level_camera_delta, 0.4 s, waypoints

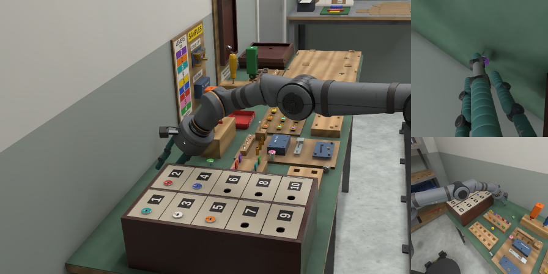R -160 704 1322, -54 79 28, 69 61 -38, 40. Base. Camera 755, -3 41 91, 100 6 0

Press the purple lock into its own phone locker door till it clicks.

R499502502
